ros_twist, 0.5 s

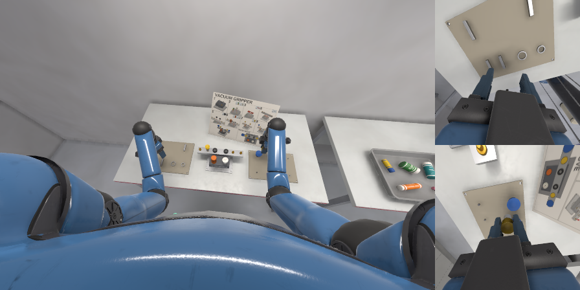R 545 -222 138, 0 0 -100, 100 0 0, 26. L 457 383 143, 0 0 -100, -50 -87 0, 59. Base. Head 6 59. Camera 97 7 894, 51 5 -86, 10 -99 0

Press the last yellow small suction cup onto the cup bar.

right_twist: {linear: {x: -0.025, y: 0.230, z: 0.034}, angular: {x: 0.00, y: 0.00, z: 0.00}}
right_gripper: {position: 0.000}
left_twist: {linear: {x: 0.000, y: 0.000, z: 0.000}, angular: {x: 0.00, y: 0.00, z: 0.00}}
left_gripper: {position: 0.059}
cmd_vel: {linear: {x: 0.000, y: 0.000}, angular: {z: 0.000}}
head: {pan: 0.00, tilt: 0.00}
